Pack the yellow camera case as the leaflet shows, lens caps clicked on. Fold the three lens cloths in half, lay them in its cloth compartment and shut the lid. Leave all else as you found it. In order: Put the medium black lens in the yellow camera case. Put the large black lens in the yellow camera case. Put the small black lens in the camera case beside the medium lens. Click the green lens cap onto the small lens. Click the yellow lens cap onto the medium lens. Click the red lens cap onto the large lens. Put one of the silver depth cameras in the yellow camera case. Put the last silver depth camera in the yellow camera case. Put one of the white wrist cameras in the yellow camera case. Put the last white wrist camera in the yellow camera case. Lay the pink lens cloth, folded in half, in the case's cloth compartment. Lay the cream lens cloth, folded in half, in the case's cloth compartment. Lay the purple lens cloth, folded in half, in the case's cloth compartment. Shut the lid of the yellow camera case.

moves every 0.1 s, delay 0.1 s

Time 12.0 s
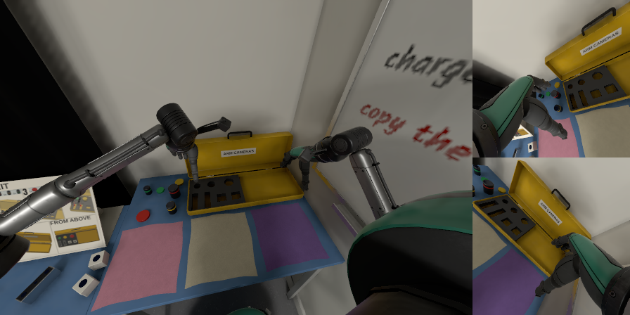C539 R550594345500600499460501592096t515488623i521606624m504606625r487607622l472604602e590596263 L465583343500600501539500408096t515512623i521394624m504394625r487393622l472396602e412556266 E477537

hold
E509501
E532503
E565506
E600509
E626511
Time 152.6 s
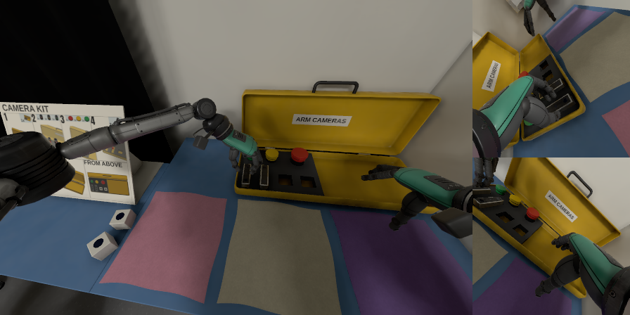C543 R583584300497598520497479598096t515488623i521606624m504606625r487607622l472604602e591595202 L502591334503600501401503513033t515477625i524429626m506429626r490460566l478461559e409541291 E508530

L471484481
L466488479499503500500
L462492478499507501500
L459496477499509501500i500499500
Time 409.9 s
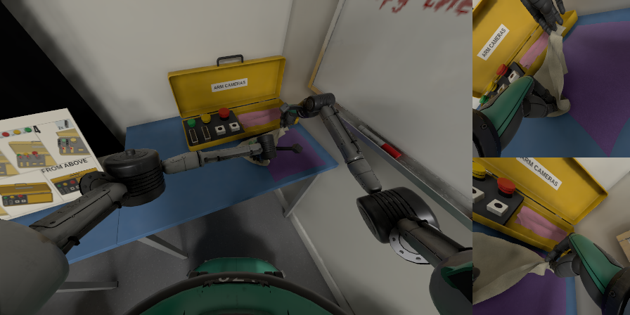C552 R552615383494600504481495598000t509550620i520552626m504562626r488550622l473552609e580580276 L525633353500600501498501400000t514459625i522453625m504452626r487453622l472451609e450567291 E500546

hold
hold
hold
Lt507476490i502514494
hold
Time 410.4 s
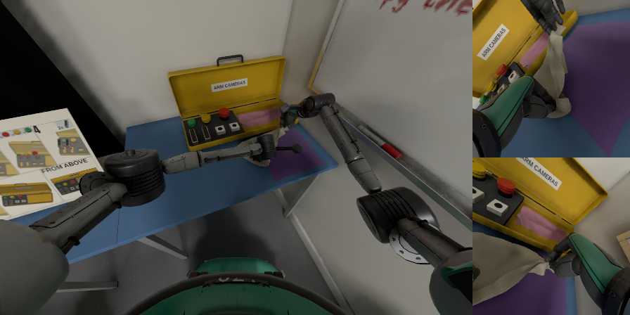C552 R552615383494600504481495598000t509550620i520552626m504562626r488550622l473552609e580580276 L525633353500600501498501400000t510457624i517452625m502451626r487453622l472451609e450567291 E500546

hold
hold
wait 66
L500496500
L500492499
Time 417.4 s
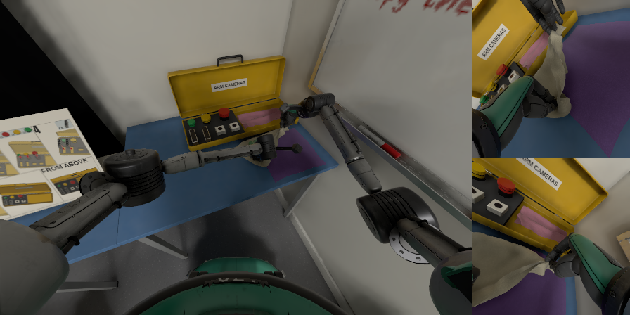C552 R552615383494600504481495598000t509550620i520552626m504562626r488550622l473552609e580580276 L525633353500600501498501400000t512455624i521452625m502451626r487453622l472451609e450567291 E500546

L500489500e498493504
L500490500
L500490500
L500491499
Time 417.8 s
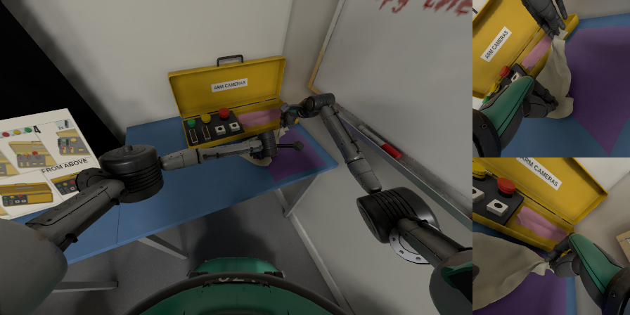C552 R552615383494600504481495598000t509550620i520552626m504562626r488550622l473552609e580580276 L526630353500600502498502400000t512455624i521452625m502451626r487453622l472451609e449565292 E500546

L499493500
Lt503501501i500497501m502498500r500496500l500497500
Lt502502500m501498500l500496500
Li501497501l500496500
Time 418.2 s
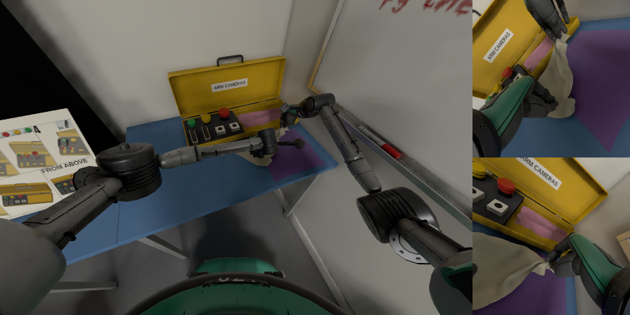C552 R552615383494600504481495598000t509550620i520552626m504562626r488550622l473552609e580580276 L525627353500600501498501400000t512456624i521452625m503451626r487453622l472451609e448564293 E500546

hold
Lt501498499i500501500
Lt501497499m500501499
Lt501496499
Li500502499
Lm501501500
hold
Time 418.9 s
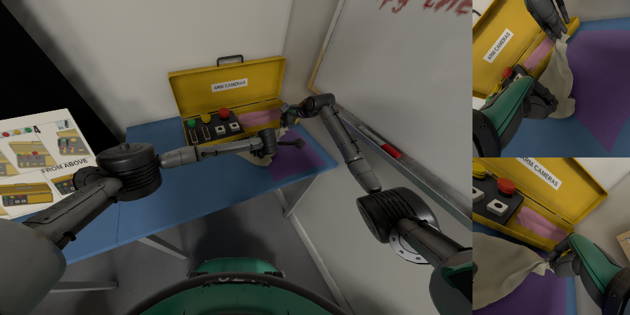C552 R552615383494600504481495598000t509550620i520552626m504562626r488550622l473552609e580580276 L525627353500600501498501400000t513457624i522449626m503449625r487449622l472447609e448564293 E500546

Lt501496499
Lm500502499
hold
hold
hold
hold
hold
hold
hold
Lt501497499
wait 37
R500498500500500501500 L499499501500498500500
R501497501499500502500 L497498502500495500500t501503500i500497501m500496500r500494500l499495501
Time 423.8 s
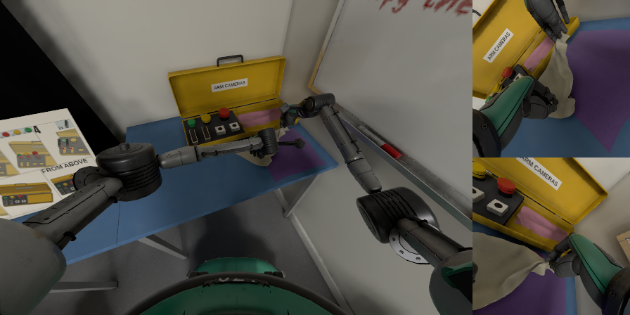C552 R552615383494600504481495598000t509550620i520552626m504562626r488550622l473552609e580580276 L525627353500600501498501400000t514457624i522449626m504449625r487449622l472447609e448564293 E500546

R501497501499500503500 L496498502500494500500t500515501i500486502m500484502r500488500l497486501
R500497501500500503500 L496498502500494500500t500524500i501480501m500479501r500478500l499481500
R500497501500500503500 L496498502500494500500t500522500i500479500m500480500r501483500l501482499
R501496501499500503500 L496498502500494500500i499486498l502488499
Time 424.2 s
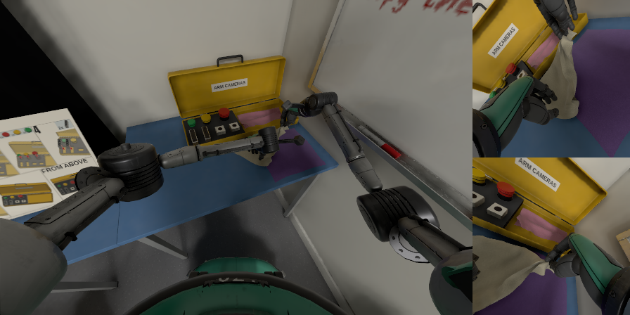C552 R552614383490599504481494598000t509550620i520552626m504562626r488550622l473552609e580580277 L524627354500600501507501400025t514473625i523434627m504433627r487434622l471432610e449564292 E500546

R501496501499499503500 L496498502500494500500t501505500i498494498r500494500l502493499
R500497501500499503500 L497498502500494500500
R500498501500500502500
hold
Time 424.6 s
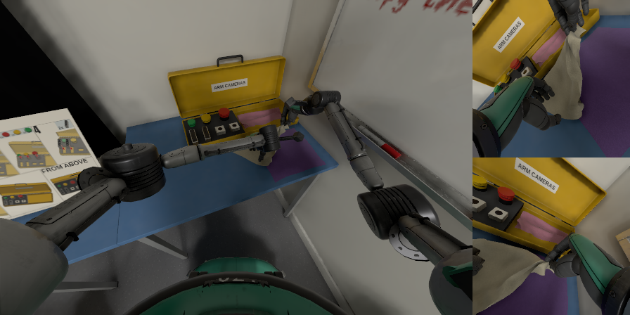C552 R552612384485599503481494598000t509550620i520552626m504562626r488550622l473552609e580579277 L522626355500600501515501401042t515482624i521425625m504425626r487425622l473422609e450564292 E500546

hold
L500500500
L500505500
L500511500
L500515500
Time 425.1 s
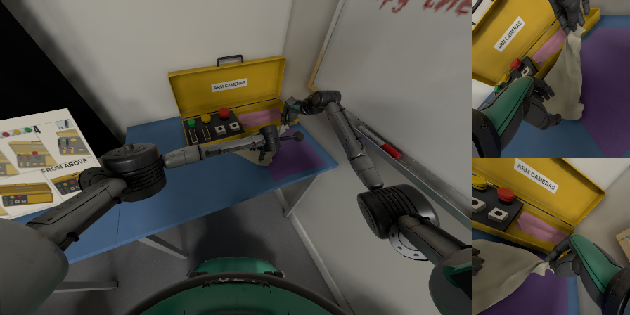C552 R552612384485599503481495598000t509550620i520552626m504562626r488550622l473552609e580579278 L522627355500600501515501401042t515482624i521425625m504425626r487425622l473422609e451565292 E500546

L500514500
L499510500
L500507499
L500506499
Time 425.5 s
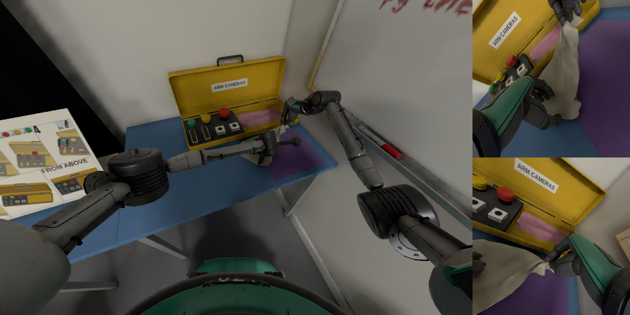C552 R552612384485599503481495598000t509550620i520552626m504562626r488550622l473552609e580579278 L522632355500600501515501401042t515482625i521425625m504425626r487425622l473422609e452567291 E500546

L500505500
L500503500
Lm500499500
hold
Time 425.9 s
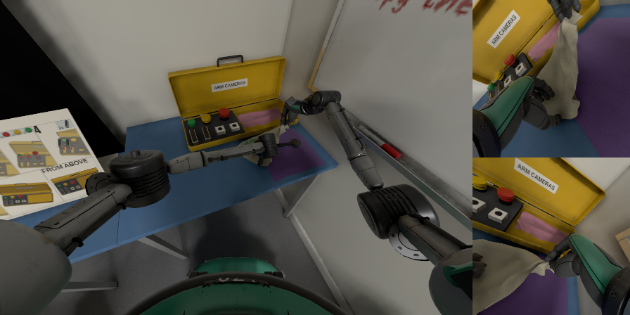C552 R552612384485599503481495598000t509550620i520552626m504562626r488550622l473552609e580579278 L522634355500600501515501401042t515482624i521425625m504425626r487425622l473422609e453567291 E500546

hold
hold
Lt501499500
L500503500m501499500
L500504500501500501500
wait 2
L499505500t502499500m499500500
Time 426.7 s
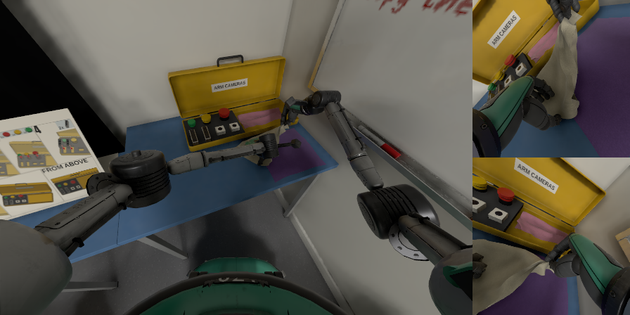C552 R552612384485599503481495598000t509550620i520552626m504562626r488550622l473552609e580579278 L523634355500600502515502401043t514482624i521425625m504424625r487425622l473422609e453567291 E500546

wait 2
Lt501495500i500504500m500505500r500505500l500506500
hold
Li500504500m500505500r500506500
Li500504500m500505500r500506500l500505500
Lt501495500i500504500m500505500r500506500l500505500
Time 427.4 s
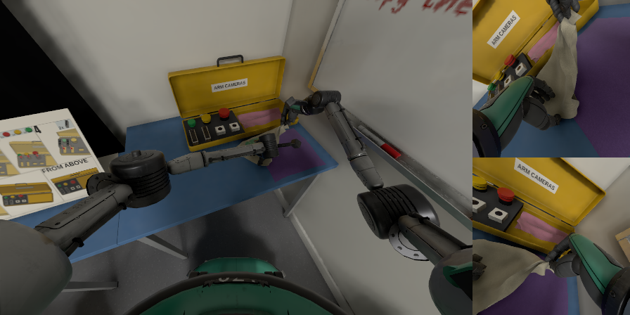C552 R552612384485599503481495598000t509550620i520552626m504562626r488550622l473552609e580579278 L523634355500600501515501401038t514482624i521429625m504428625r487429622l473428609e453567291 E500546

Li500504500m500505500r500506500l500505500
Lt501494500i500504500m500506500r500506500l500505500
Li500504500m500506500r500506500l500504500
Lt501493500m500506500r500506500l500504500
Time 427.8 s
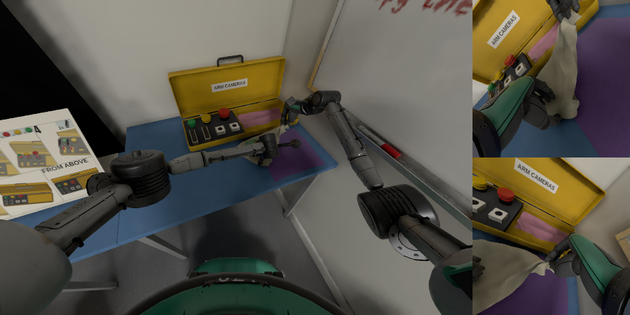C552 R552612384485599503481494598000t509550620i520552626m504562626r488550622l473552609e580579278 L523634355500600501515501401033t514481624i521433625m504433626r487437622l473433609e453567291 E500546

Li500504500m500506499r500506500l500504500
Lt501491499i500504500m500501499r500506500l500504500
Lt501490499i500504500r500506500l500504500
Li500504500r500506500l500504500
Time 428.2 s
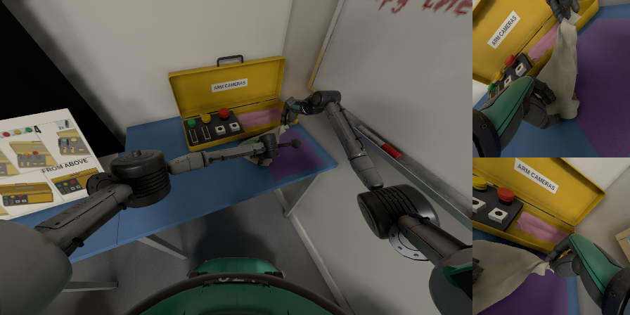C552 R552612384485599503481494598000t509550620i520552626m504562626r488550622l473552609e580579278 L523634355500600501515501401027t514481625i521438625m504439625r487444622l473439609e453567291 E500546

Li500504500r500506499l500504500
Lt502490499i500504500r500505499l500504500
Li500504500l500504500
Lt502489499i500504500l500505500
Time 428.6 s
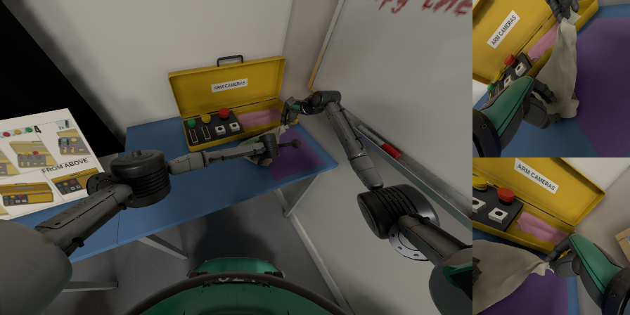C552 R552612384485599503481494598000t509550620i520552626m504562626r488550622l473552609e580579278 L523634355500600501515501401025t513479625i521443625m504436625r487451621l472444609e453567291 E500546

Li500505500l500505500
Lt502488499i500505500l500505500
Lt502487499i500505500
Li500505499
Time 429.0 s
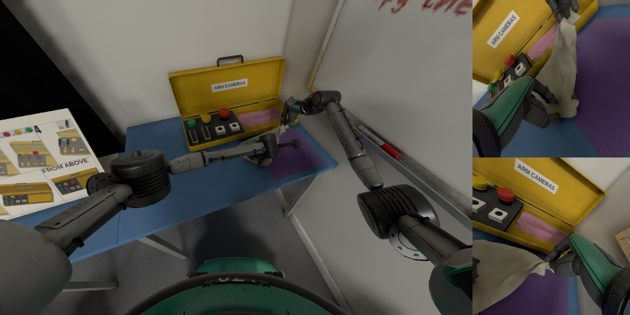C552 R552612384485599503481494598000t509550620i520552626m504562626r488550622l473552609e580579278 L523634355500600501515501401022t513479625i521448626m504436625r487453621l472449609e453567291 E500546

Lt502486499i500504499
Lt502485499
Lt502484498
Lt502482498
